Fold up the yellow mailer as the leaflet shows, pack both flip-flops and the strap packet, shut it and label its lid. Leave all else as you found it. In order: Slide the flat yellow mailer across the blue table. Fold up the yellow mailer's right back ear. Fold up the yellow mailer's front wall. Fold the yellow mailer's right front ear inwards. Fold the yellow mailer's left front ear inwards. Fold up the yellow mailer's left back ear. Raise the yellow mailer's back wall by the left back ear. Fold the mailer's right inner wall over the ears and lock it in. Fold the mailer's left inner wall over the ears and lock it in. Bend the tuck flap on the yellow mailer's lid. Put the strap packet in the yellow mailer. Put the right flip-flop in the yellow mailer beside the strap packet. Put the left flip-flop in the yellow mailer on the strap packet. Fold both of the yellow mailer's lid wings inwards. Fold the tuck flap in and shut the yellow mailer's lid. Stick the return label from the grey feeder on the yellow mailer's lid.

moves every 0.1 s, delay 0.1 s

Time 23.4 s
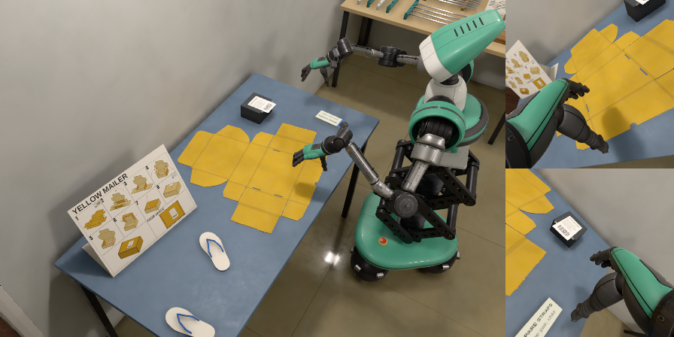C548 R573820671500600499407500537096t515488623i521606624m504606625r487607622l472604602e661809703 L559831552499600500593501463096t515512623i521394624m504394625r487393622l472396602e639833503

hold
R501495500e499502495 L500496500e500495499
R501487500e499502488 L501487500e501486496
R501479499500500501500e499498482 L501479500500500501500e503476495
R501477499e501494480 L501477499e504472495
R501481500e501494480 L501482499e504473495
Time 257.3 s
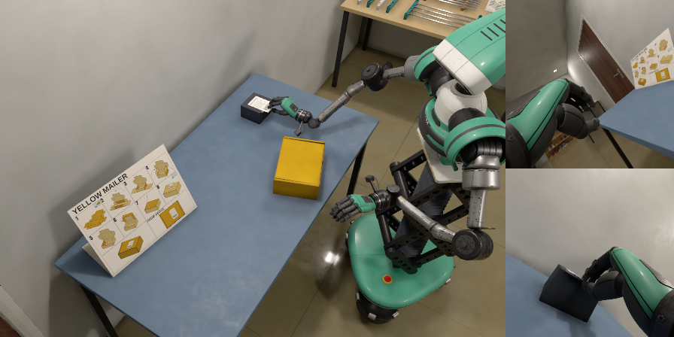C548 R523850660425547547461412525000t516541624i522553625m505554625r487552622l473551609e632796649 L577831488424557469553582522022t515471624i521435625m504435625r488434622l472433609e672802440

R507480495
R508476496
R508474495
R507472495t501512496i499491496
R506468496
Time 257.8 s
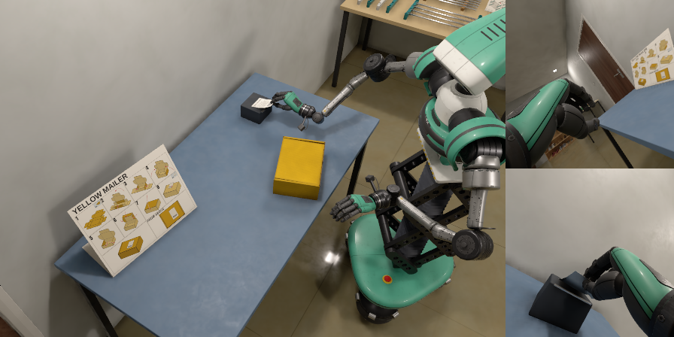C548 R527838657425547547460412525000t516543623i522553626m505553625r488547620l473551609e636789658 L577831488424557469553582522022t515471624i521435625m504435625r488434622l472433609e672802440

R506464497
R505461497
R502468498e506483512
R501484499
R500496500
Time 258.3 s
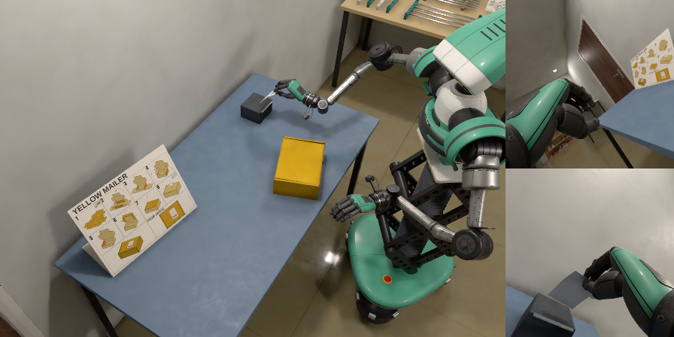C548 R529821656425547547460412525000t516543624i522553625m505553625r488547620l473551609e640781665 L577831488424557469553582522022t515471624i521435625m504435625r488434622l472433609e672802440

hold
hold
R514499489501497500500
R528498476501493500500
R536497469501491500500
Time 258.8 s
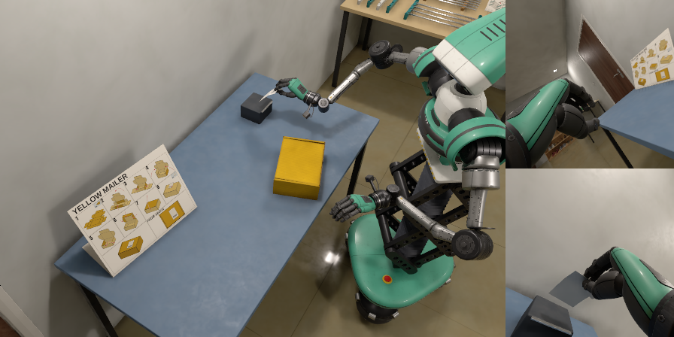C548 R532821653424547545460412523000t516543624i522553625m505553625r488547620l473551609e643780667 L577831488424557469553582522022t515471624i521435625m504435625r488434622l472433609e672802440

R538497465501491500500
R537498462501491499500
R534498460501491499500
R532498459501492500500e505500502
R530499457501492500500e500503499
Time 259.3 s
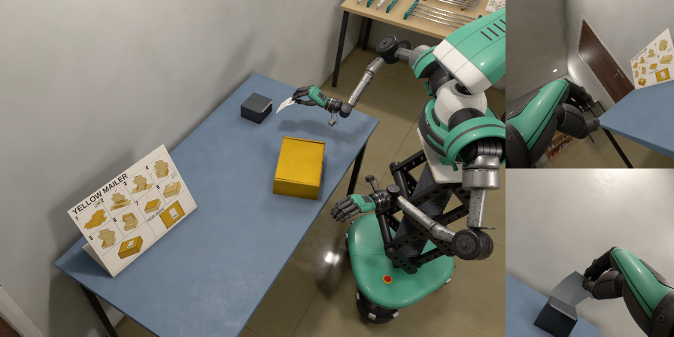C548 R551819633418547533456412515000t516543624i522553625m505553625r488547620l473551609e650779671 L577831488424557469553582522022t515471624i521435625m504435625r488434622l472433609e672802440

R525499454500492500500e495507495
R521499452500493500500
R516499450501494500500
R512500449501496500500
R504500448500497500500e476521475
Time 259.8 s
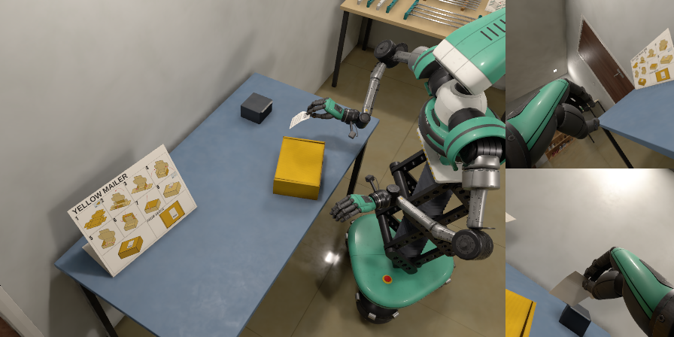C548 R563819608415546523454412508000t516543624i522553625m505553625r488547620l473551609e645786665 L577831488424557469553582522022t515471624i521435625m504435625r488434622l472433609e672802440

R498501448e472521470
R492504448500499500500t501511496i498490496e472522464
R489510451500499499500e476523461
R490520460500499498500e483521465
R494530472499500497500e491519471
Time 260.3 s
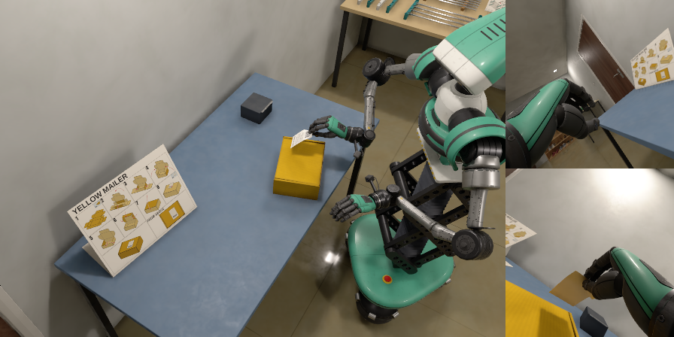C548 R561822581414547521453412507000t516543624i520553625m505553625r488547620l473551609e632798647 L577831488424557469553582522022t515471624i521435625m504435625r488434622l472433609e672802440

R502534485498500494500e499514482
R509531494498499491500e504509493
R510527498498499490500
R508522499498500491500
R504517499499500493500
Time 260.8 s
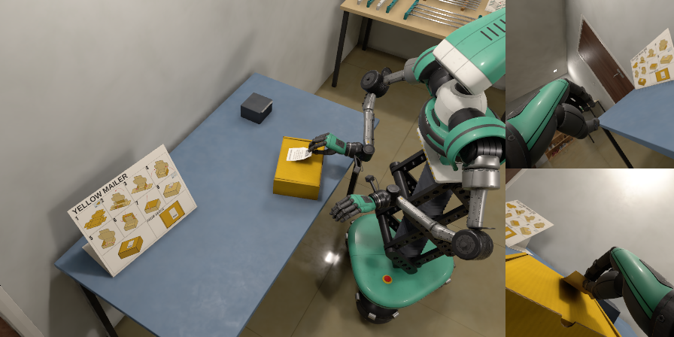C548 R563839575421558520442419509000t515543624i520553625m505553625r488547620l473551609e633803642 L577831488424557469553582522022t515471624i521435625m504435625r488434622l472433609e672802440

R503514500499500494500
R501508500499500496500
hold
R499501501
hold
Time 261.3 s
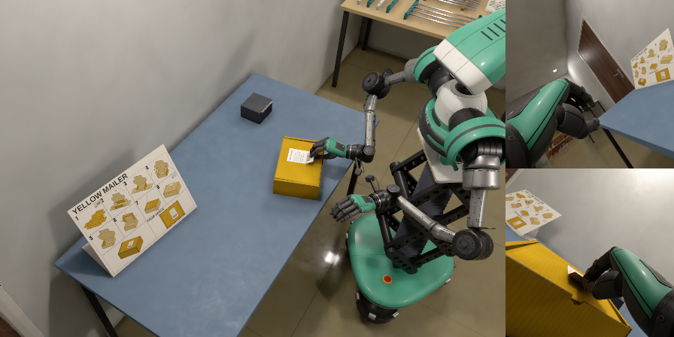C548 R564844575426564519437423510000t516542624i520553625m505553625r488550622l473551609e634804641 L577831488424557469553582522022t515471624i521435625m504435625r488434622l472433609e672802440

R499500501500500499500t501509497i500493498m500498499
R496499501498500493500t500503499i500498499m500499500r500499500
R494497502496500487500t500499500i500501500m500501500r500501500l500501500
R493496502495500483500t500499500i500502500m500502500r500501500l500502500e495489509
R494496501495500483500t500499500i500502500m500503500r500502500l500503500e494488508
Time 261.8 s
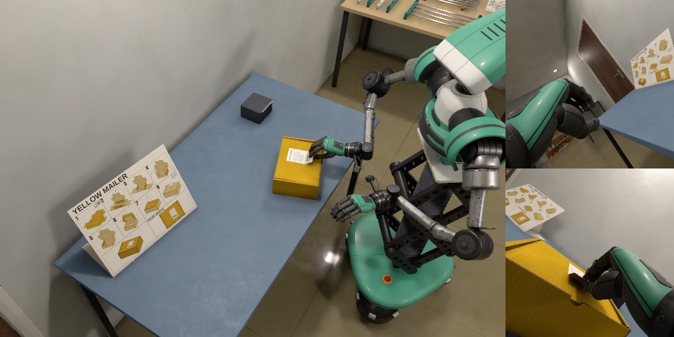C548 R563843575435574517427433513000t516540624i520554625m505553625r488551622l473551609e633801644 L577831488424557469553582522022t515471624i521435625m504435625r488434622l472433609e672802440

R494497501496500483500t500498500i500503500m500503500r500503500l500503500
R493497501496499483500t500494500i500506500m500506500r500507500l500506500
R493498502495499483500t500487499i500511500m500511500r500515500l499514500
R493498502495500483500t500479499i500515500m500512500r500518500l500518500
R493500501495500483500t499474498i501517500m500513500r500519500l500516500
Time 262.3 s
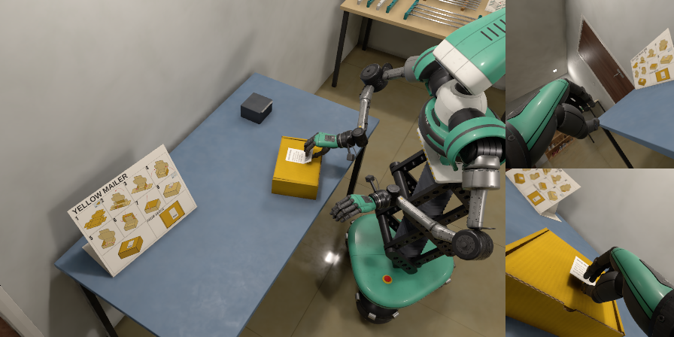C548 R561843575461591509410460517017t516531624i520563625m505563625r487563622l472563610e631796647 L577831488424557469553582522022t515471624i521435625m504435625r488434622l472433609e672802440

R493501501496500483500t499472497i501517500m500514500l500516500
R494502501496500483500t499471497i500517500m500516501r500516500l500516500
R494502501496500483500t500476497i500513500m499516500r500514500l500513499e492492498
R494503502495501483500t501485498e491492497
R494503502496501484500t500504502l500503499
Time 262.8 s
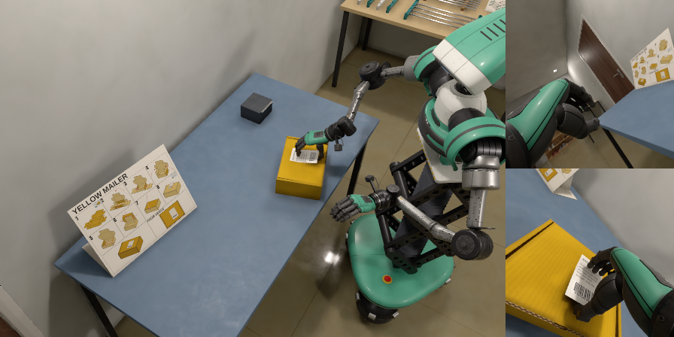C548 R558844576494600501402494519085t516489620i521589625m504588625r487589622l473589609e627793645 L577831488424557469553582522022t515471624i521435625m504435625r488434622l472433609e672802440

R497504501496500485500t499510503m500502500
R500504500497500487500t499512503
R503506500498500491500t500509502
R504508499499500493500t500505501i501500500m501501501
R505508499500499494500
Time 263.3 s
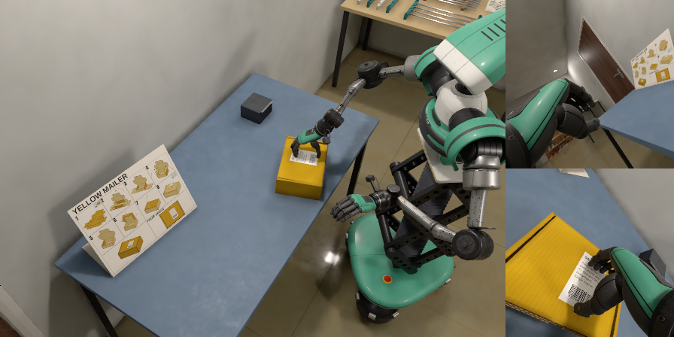C548 R558843576511599496403511519074t515502624i521591625m504591624r487590622l472590609e625791644 L577830488424557469553582522022t515471624i521435625m504435625r488434622l472433609e672802440

R506508499500499493500
R506508499499500493500
R506508499499500493500i500497501m501497502
R507508499i500496501
R508508499m501494502
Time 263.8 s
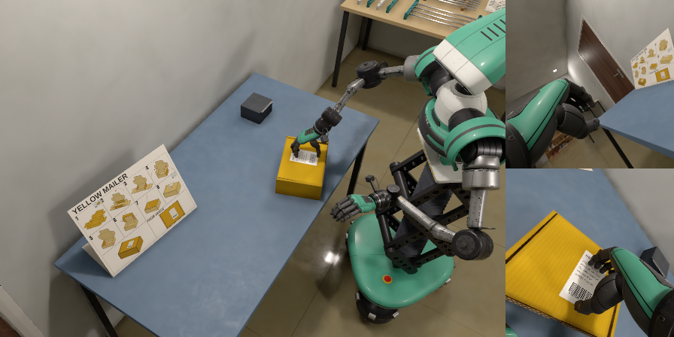C548 R559843576517599496403517519075t515503624i521591625m504595624r487590622l472590609e624791643 L577831488424557469553582522022t515471624i521435625m504435625r488434622l472433609e672802440

R508508499m501493502
R507508499i500501500m500492502
hold
Rm500494501
R504508500m500495501
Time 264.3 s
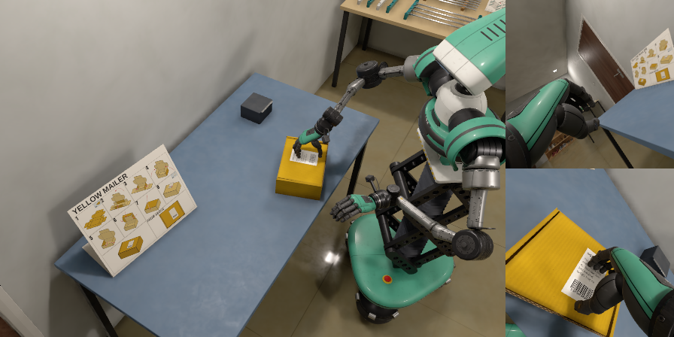C548 R560843575517598496403518519072t515503624i521590626m504590626r487590622l472590609e624791643 L577831488424557469553582522022t515471624i521435625m504435625r488434622l472433609e672802440

hold
R503506501t500503500i500498500m500498500r500498500l500499500
R502495501500500498500i500498500m500499499
R501485501501500500500t500509500i500495500m500499499r500498500
R495484503502501508500t500514500i500492500m500498499
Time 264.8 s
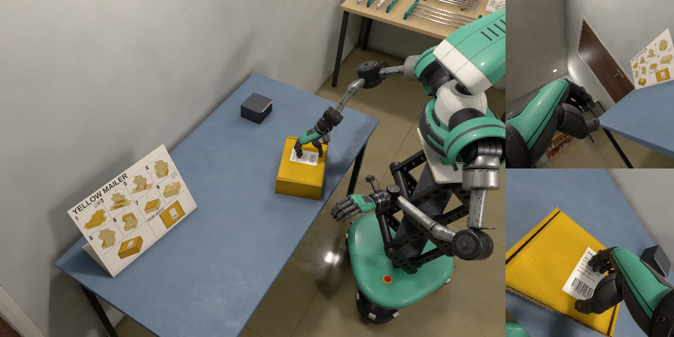C548 R561841575518598496404519519067t515506624i521589625m504585625r487589622l473589609e624790644 L577831488424557469553582522022t515471624i521435625m504435625r488434622l472433609e672802440

R493494505503502514500t500499500i500499500m500502500l500498501
R493508505503502513500
R494516503502501508500l500499501e503503501
R495519501501500504500l500502500
R497516500
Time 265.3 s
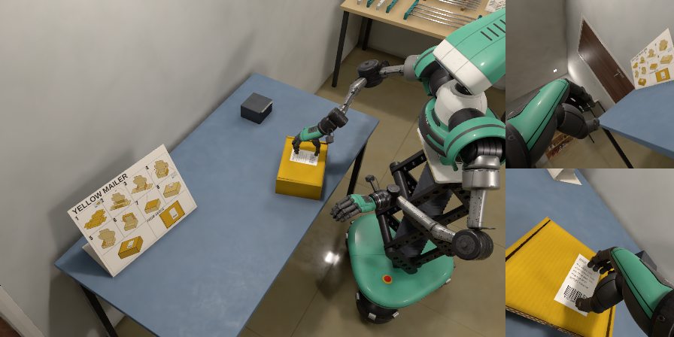C548 R557843577501600500402501521065t515507625i521587625m504587625r487588622l473588609e626792645 L577830488424557469553582522022t515471624i521435625m504435625r488434622l472433609e672802440

R500510499
R501506500
hold
Rm500501501
Rm500502501
hold
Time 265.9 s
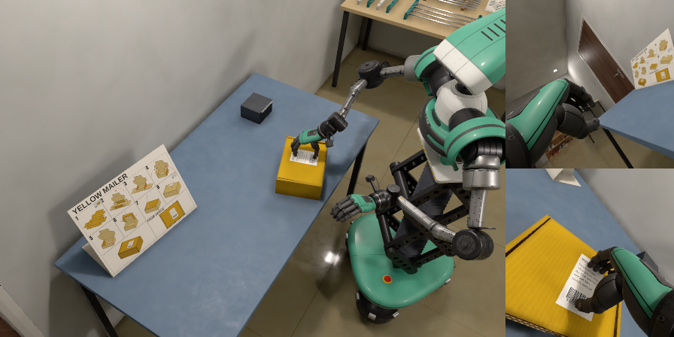C548 R556845577498600500402498521065t515506624i521587625m504586625r487588622l473589609e626792645 L577830488424557469553582522022t515471624i521435625m504435625r488434622l472433609e672802440

R501503500t500498500i501504500m500505501r500502500l500503499 Lt500504501i500497500m500497500r500497500l500496500
R500493500500500499500t500492500i501511500m500512501r500508500l499508497 Lt500509501i500492500m500491500r500491500l500491500
R500479502500500501500t500487500i501517499m500518500r500513500l500508497 Lt500514500i500487500m500486500r500490500l501488500
R500466507501500504500t500484498i500516498m500519499r500516500l500510495 Lt500517500i500484500m500485500r500488500l500485500
R502462514502500507500i500508498m500509499l500508496 Lt500518500i500483500m500484500r500486500l501487500
R504466526502500508500i499502500m500502500l499507496e511483525 Lt500518500i500483500m500483500r500484500l500487498
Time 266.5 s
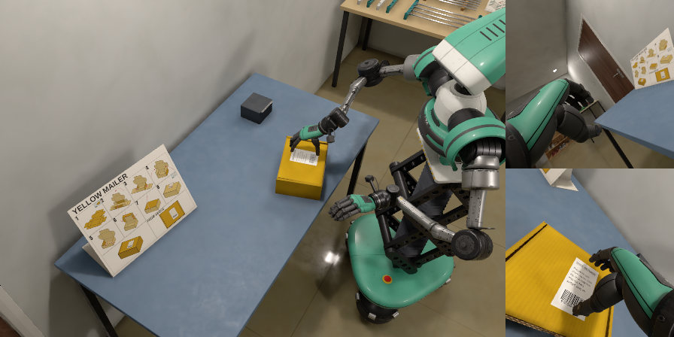C548 R556835579494600501402494521096t515491624i522606624m504607625r487604622l473599605e627789649 L577831488424557469553582522055t515488625i521418626m504418626r488421622l472416610e672802440

R506475537502500507500 Lt500515500i500483500m500482500r500481500l500488496
R508483543501500506500 Lt500516498i500485498m500484499r500484499l499487494
R509488545501500506500 Lt500510498r500490499l499490495
R509491546501500505500 Lm500495500r500493499
R509494546502500505500
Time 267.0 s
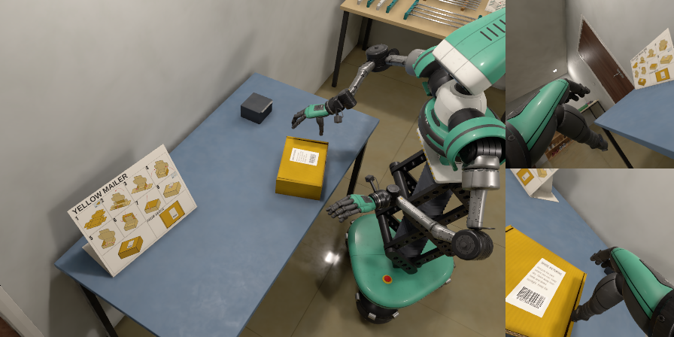C548 R559824600481598503404481521096t515488623i521606624m504607625r487607622l473602604e641780666 L577831488424557469553582522096t515511623i521398625m504395625r488397621l472397603e672802440

R509496545501500505500 Lr500497500
R508498541501500504500
R505499526
R502500510500500501500
hold
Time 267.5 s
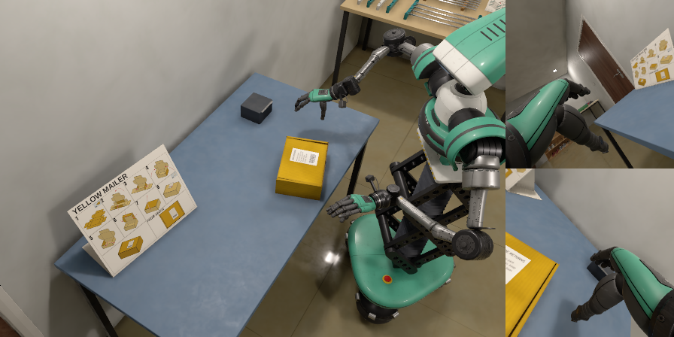C548 R562822619474596505406474520096t515488623i521606624m504607625r487607622l473602604e655771675 L577830488424557469553582522096t515512623i521399626m504394625r488393621l472396603e672802440

hold
hold
hold
hold
hold
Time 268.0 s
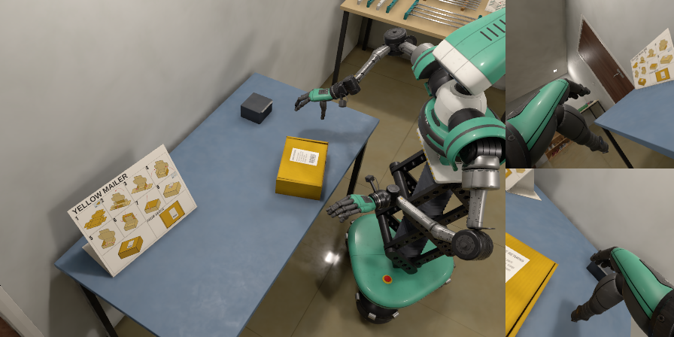C548 R562822619474596505406474520096t515488623i521606624m504607625r487607622l473602603e655771675 L577831488424557469553582522096t515512623i521399626m504394625r488393621l472396603e672802440

hold
hold
hold
hold
hold
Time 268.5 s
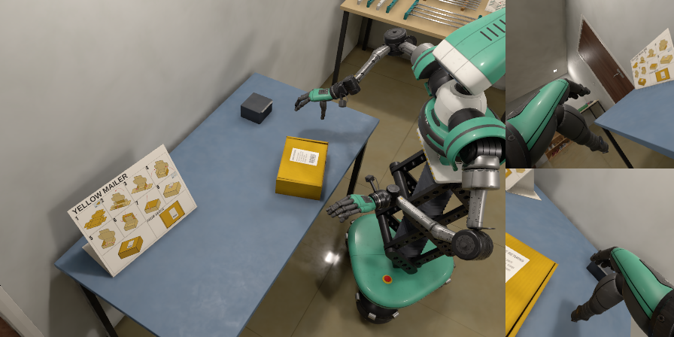C548 R562822619474596505406474520096t515488623i521606624m504607625r487607622l473602603e655771675 L577831488424557469553582522096t515512623i521399626m504394625r488393621l472396603e672802440

hold
hold
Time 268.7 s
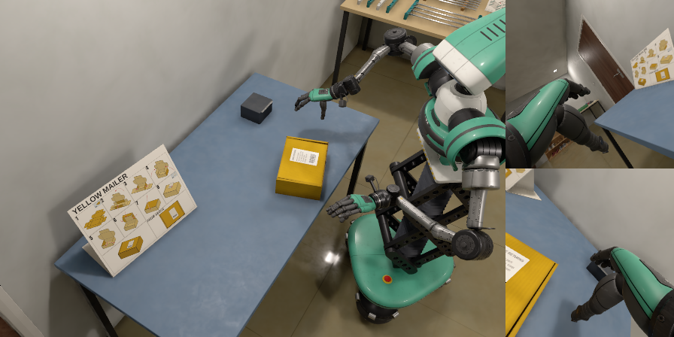C548 R562822619474596505406474520096t515488623i521606624m504607625r487607622l472602603e655771675 L577831488424557469553582522096t515512623i521399626m504394625r488393621l472396603e672802440

hold
hold
hold
hold
hold
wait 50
done
